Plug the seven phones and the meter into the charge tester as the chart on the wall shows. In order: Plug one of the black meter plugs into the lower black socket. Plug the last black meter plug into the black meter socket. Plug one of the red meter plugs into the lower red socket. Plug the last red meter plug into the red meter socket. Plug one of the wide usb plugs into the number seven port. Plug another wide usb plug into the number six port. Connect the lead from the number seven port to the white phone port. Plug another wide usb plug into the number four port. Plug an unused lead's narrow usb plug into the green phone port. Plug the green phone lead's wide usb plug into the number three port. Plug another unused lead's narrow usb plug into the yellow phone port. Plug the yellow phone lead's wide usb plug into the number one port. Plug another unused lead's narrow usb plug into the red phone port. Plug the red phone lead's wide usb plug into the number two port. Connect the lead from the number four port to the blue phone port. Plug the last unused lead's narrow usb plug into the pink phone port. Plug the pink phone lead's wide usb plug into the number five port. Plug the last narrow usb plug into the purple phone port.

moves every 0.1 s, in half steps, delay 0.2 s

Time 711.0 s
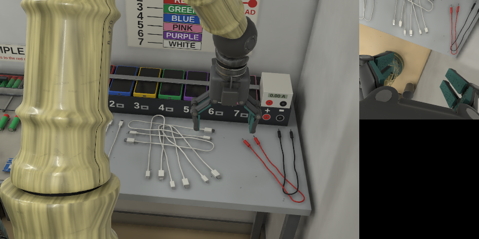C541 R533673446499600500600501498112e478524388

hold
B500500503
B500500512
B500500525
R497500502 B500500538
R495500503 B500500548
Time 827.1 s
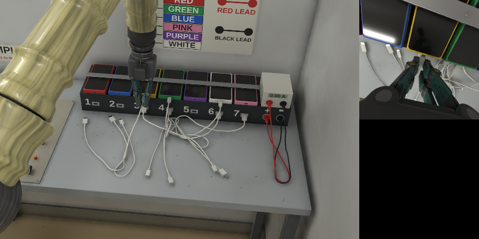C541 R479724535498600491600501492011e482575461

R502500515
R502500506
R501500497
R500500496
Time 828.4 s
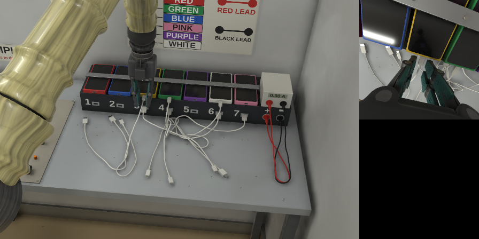C541 R479724536499600493600501492023e482575461

R495484496
R484478493500498500500
R468478490500496500503
R445490487500492500500
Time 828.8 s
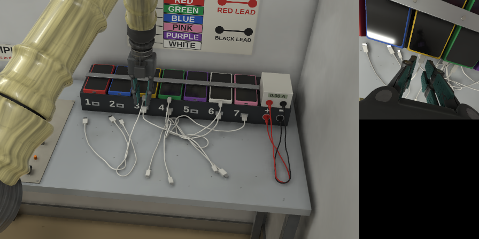C541 R478721535499600493600501493023e481572460

R425506486500490500504
R409524484500488500500
R402536484500488500500
R399542483502486499500
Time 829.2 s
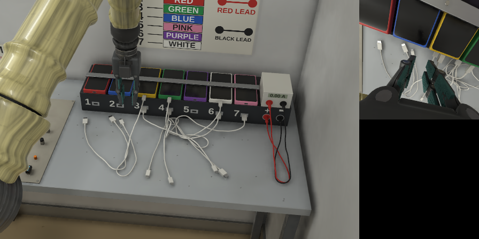C541 R463721532499600493600501500028e473569462

R404544482502486499504e441514530
R409540484500488500500
R422536485501490502500
R443526491501492502500
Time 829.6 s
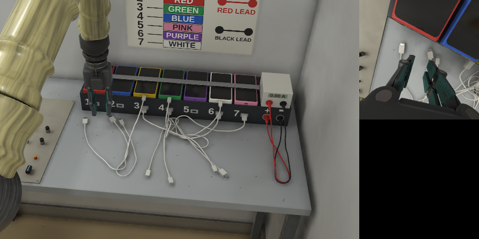C541 R442731528501600493600500509032e459572469

R465516494500496500500
R483506496
R494502499
hold
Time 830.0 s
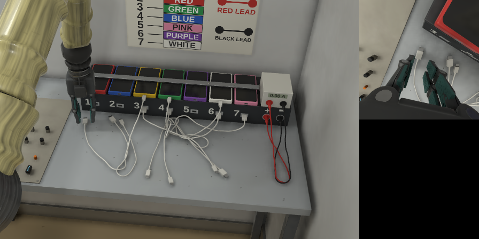C541 R433735526501600494599500513032e452574472

hold
R497508499500498500497
R497520499500498500493
R496530500503500501500
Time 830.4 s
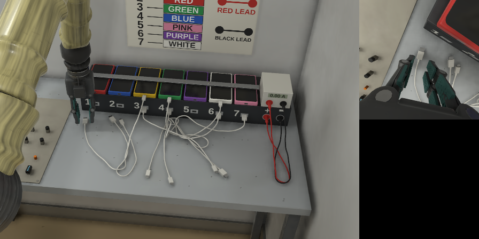C541 R433735527501600494599500514030e452574472

R497534502
R497528499
R499518498
hold
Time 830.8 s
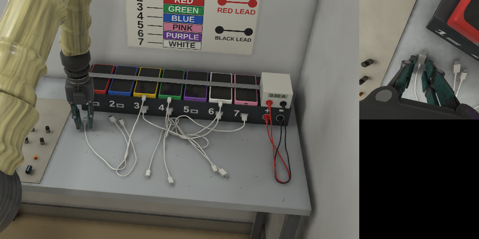C541 R432742527500600495599500514025e451579475

R500502500
R500502500500500500475
hold
hold
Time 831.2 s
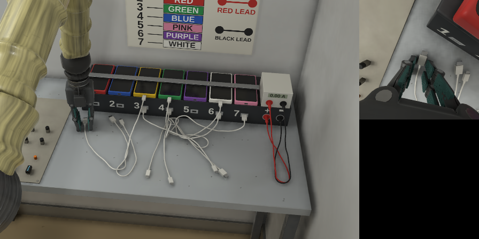C541 R433743526500600495599500514024e451579475

hold
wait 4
R500494500
R502486503500502500500
R509476511500510500500
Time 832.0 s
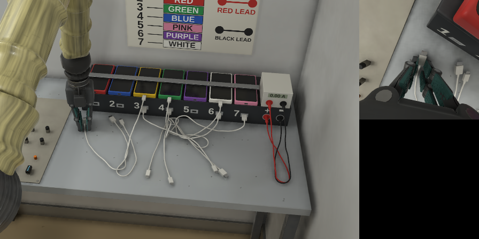C541 R433743526500600495599500514015e451579475

R516470518498518501500
R521472527498524501500
R521482529498526501500
R515492524500518500500
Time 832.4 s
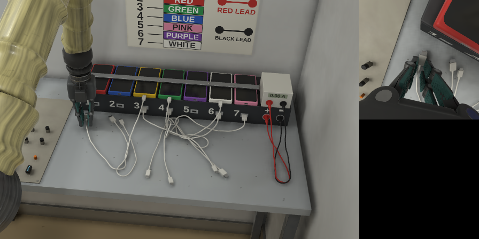C541 R435738529500600495600501504015e453577473

R508498516500510500500
hold
hold
R500500500
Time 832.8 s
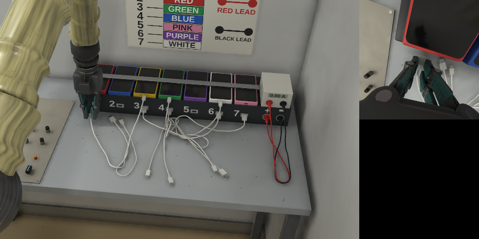C541 R438736534499600494600501492015e454578473

hold
hold
R499498503
R499498506500502500500
R500498507
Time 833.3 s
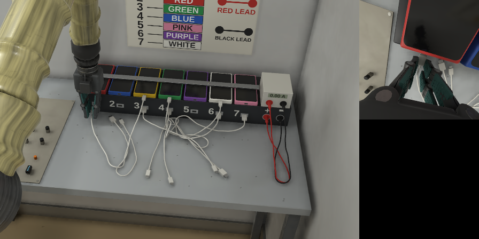C541 R438736534499600494600501492015e454578473

R500498507
R501498509
R500500512
R501500513
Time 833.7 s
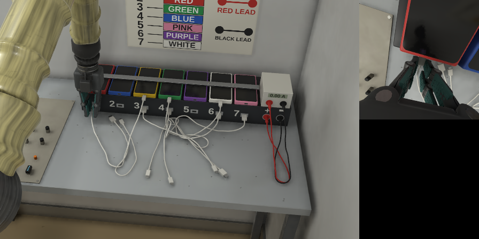C541 R438736536498600494600501492015e454578474

R500500514
R502502518
R501502521
hold
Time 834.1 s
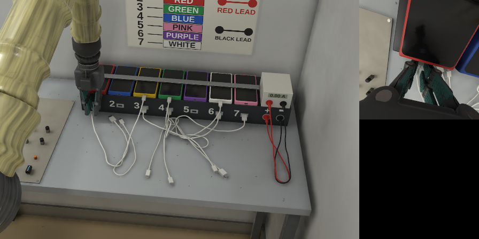C541 R438736537499600493600501491015e455580474

hold
R500502504
R499502498
hold
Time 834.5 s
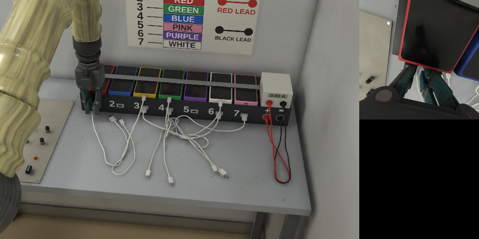C541 R438736538498600493600501491015e455580474

hold
R498500501500500500512
R498498501
R499492498
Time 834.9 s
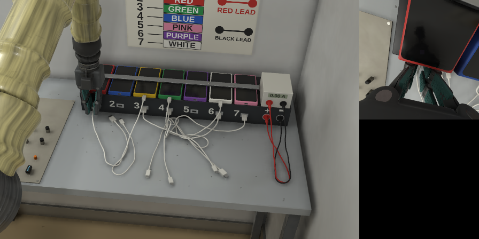C541 R438736538499600494600501491015e454579474

R502484496500498500500
R506476491499490498500
R515474486497478499500
R529482479496458500500e546490483
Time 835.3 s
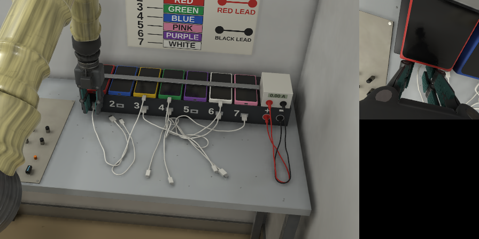C541 R439733538499600494600501493027e455577473

R544494472494442499504e558498483
R550512471493434497500
R547524473493434497500
R537532479493446497500
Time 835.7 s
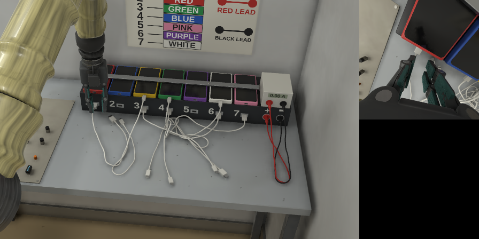C541 R446731533502600492596500527031e465576469

R526536486496464498500
R514536491499482498500
R505530497
R500516500502498499500
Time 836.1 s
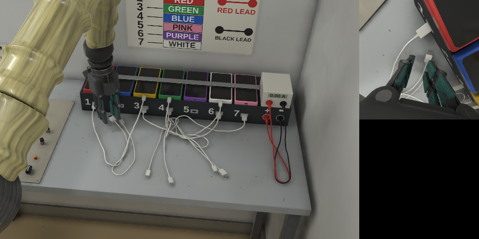C541 R453738529507599490581500559031e469581471

R497508499
R489506493
R483504487
R478504483
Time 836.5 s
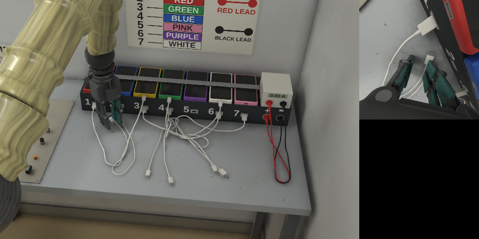C541 R453741529508599491580499560032e468582471

R477504482
R477504482
R478504483
R486504490
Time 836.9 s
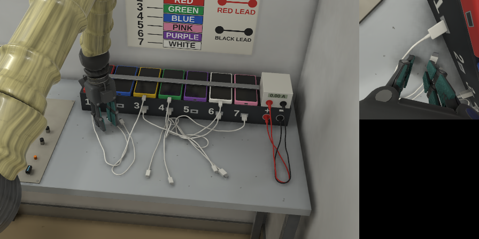C541 R449740526508599492580499560032e464580472

hold
R503492501
R508484502498502501500
R526474507501508502500
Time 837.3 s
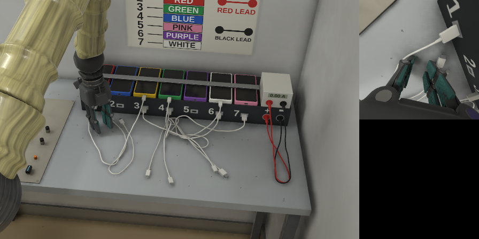C541 R447741524508599491580499560031e463579472

R545472514503514501500e544488480
R561478518504516502500e553496479
R566488518504518502500e550504482
R555496515504516502500e537508488
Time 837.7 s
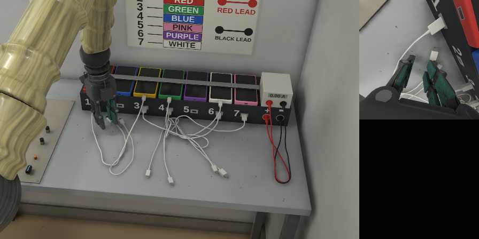C541 R454736526506599492584499554031e471577468

R536500513503510501500
R518500505
R503500501500502500500
hold
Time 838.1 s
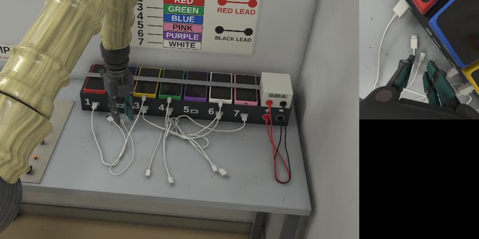C541 R464735529504600493589500546031e477579466

hold
R499506503493498497494
R498514504486498492487
R494526506485498491500
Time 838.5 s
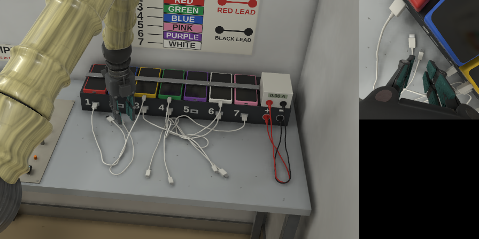C541 R464735529504600492589500545031e477580467

R494530506486498492500
R498524501
R500514500
R500506500
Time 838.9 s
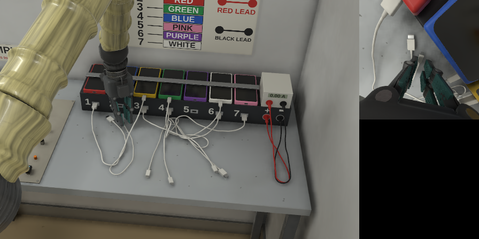C541 R464741530509598482588500547018e472587472

hold
hold
R500500500500500500482
hold
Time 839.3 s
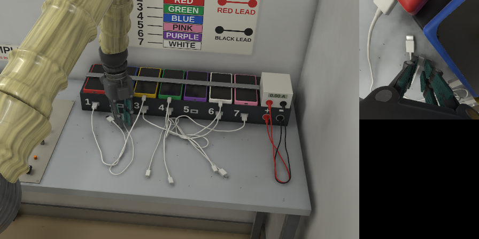C541 R464742530510598482588500547018e472587472

hold
hold
hold
hold
R497490499
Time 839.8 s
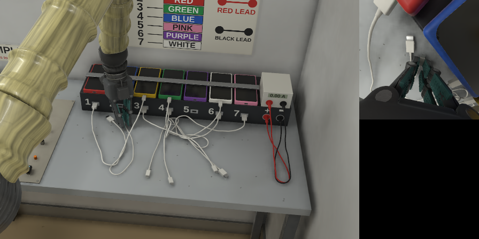C541 R464742530509598482588500547011e472587472

R493478500500504500500
R476462503500516500500
R455448507499528498500
R429440511497544499500
R410440514498556501500e458466498
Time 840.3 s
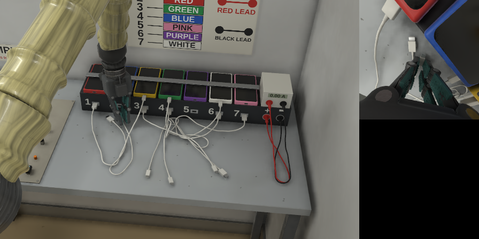C541 R460736531508598481592500539011e469582471

R415450518498554501500
R430462520499546503500
R455480519499530503500
R478492514501514502500
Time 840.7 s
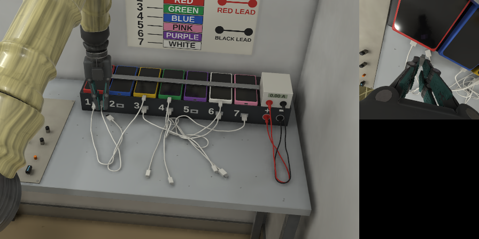C541 R443725534501598478600500503011e459575471

R493500507
R499500503500502500500
hold
hold
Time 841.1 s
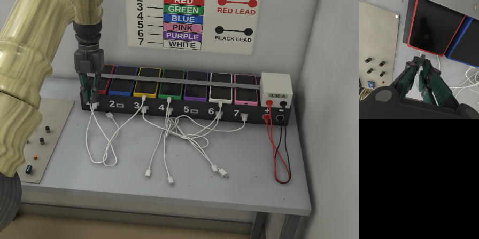C541 R438723536497598479600501493011e458576471

hold
R500498504
R500498512503500501500
R499498513
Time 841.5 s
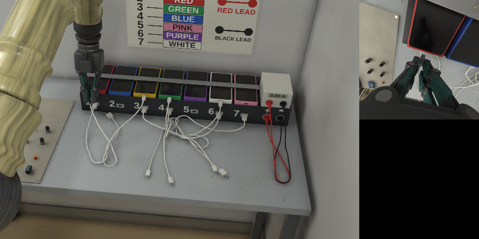C541 R438723537498598478600501492011e458576472

R500500512
R500500512
R500500512
R501500516
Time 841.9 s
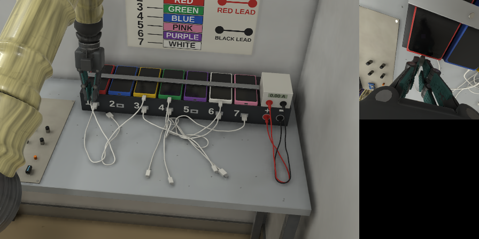C541 R438722539497598479600501492011e458577472

R502500518
hold
hold
R499502503
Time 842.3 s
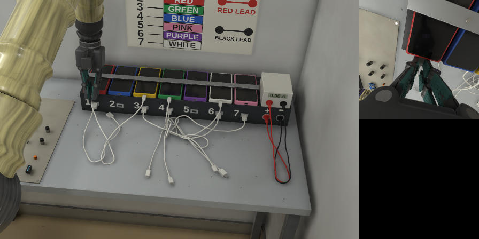C541 R439722540497598478600501492011e458578473

R501502497
R500500496
hold
hold
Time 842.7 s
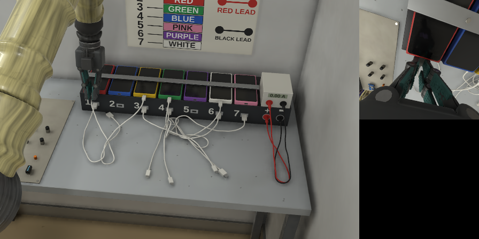C541 R439723540497598480600501492011e458577472

R499500498498500501512
R499498498
R501490497
R504482495500496500500
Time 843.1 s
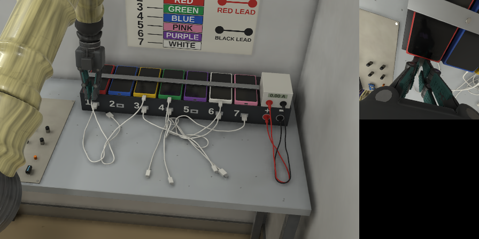C541 R439723540497598479600502492022e458577472

R519478488502482499500
R536484478504468500496
R555510470507452500500
R569540466510440501494e554506485
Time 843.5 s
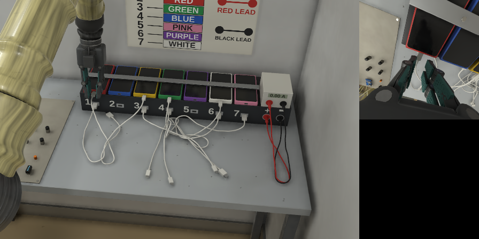C541 R443719537500598481600501505023e461573469

R567570467508442502500e556528495
R555584475507452500500e544542506
R536578482504466500500e527544513
R520564490503480501500
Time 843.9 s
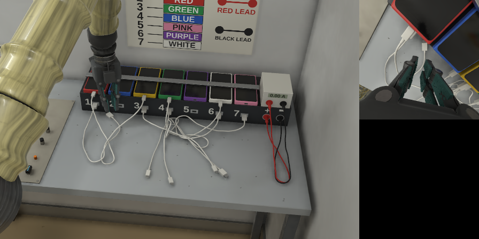C541 R456732531505599488590501545017e472578468

R508542495
R503526498502498499500
R500510500
R497502499500500500483
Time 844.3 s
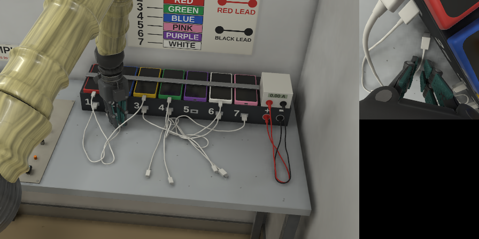C541 R459742529505599490585501553017e474585471

hold
hold
hold
R500498500
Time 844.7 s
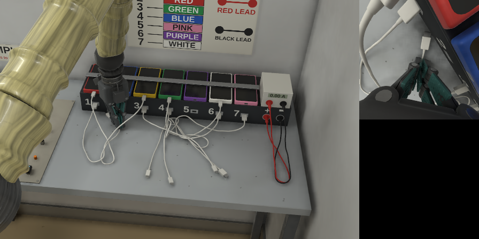C541 R459743529505599490585501553003e474585471

hold
hold
hold
hold
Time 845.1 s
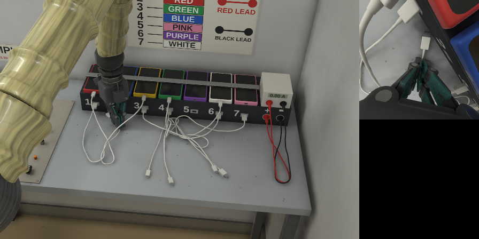C541 R459743529505599490585501553003e474585471

R500498493502510499500
R499496484502524499500
R497496473502540499500
R496498467501548502500
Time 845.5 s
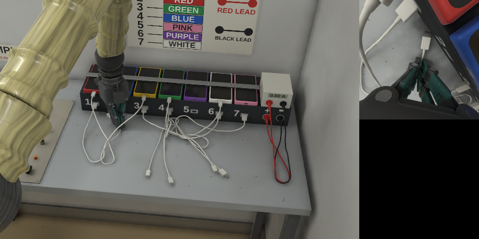C541 R459742528505599491589500545003e473583470

R497500473501540502500
R499502484500526500500
R500502493
hold
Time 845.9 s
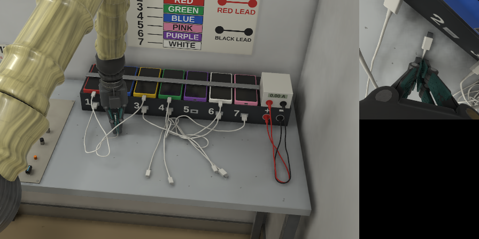C541 R459742523502600490598500518003e470580470

R499500498500500500500
hold
hold
hold
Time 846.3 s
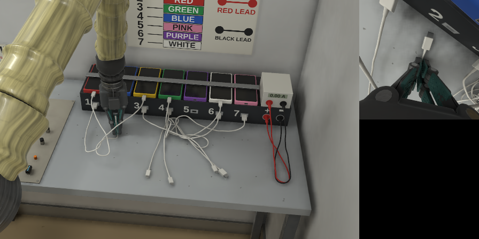C541 R459743522502599490598500517003e470580470

R498498501500500500511
hold
hold
hold
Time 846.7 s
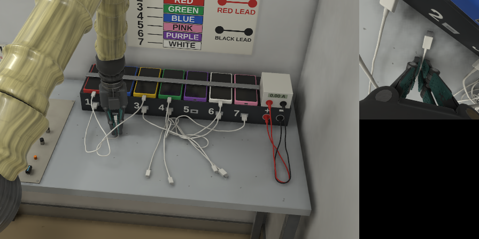C541 R459742522502599490598500517014e470580470

hold
R498492501
R497482507500498500511
R492472521503490501500
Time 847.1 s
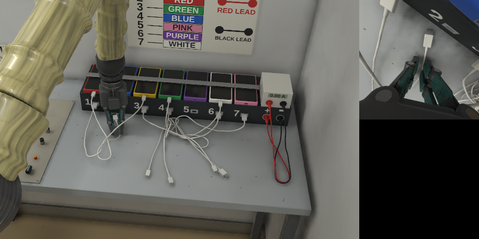C541 R459742522502599490598500517014e470580470

R489470535506482501516
R490476540506480501500
R489484535504484502500
R494492520503492501500
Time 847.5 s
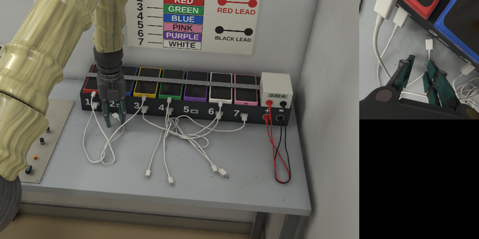C541 R457736529502600493596500528032e470577469

hold
hold
R500500500
R501502502
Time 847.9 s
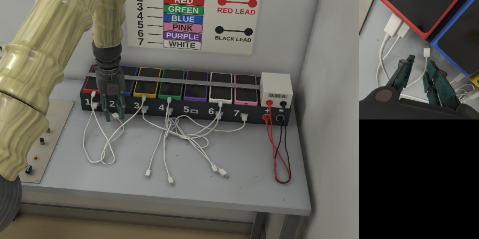C541 R456735531502600495595500531032e470578469

R500508507498510497500
R501514513497522495500
R501524516497528492500
R502532515497528492500
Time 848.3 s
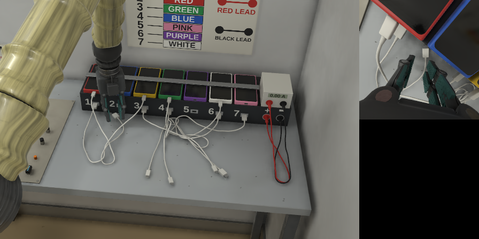C541 R456737533503600493597498524032e467579471

R499528510497518495500e483528518
R500518504
R502508499
R502504499502500499468
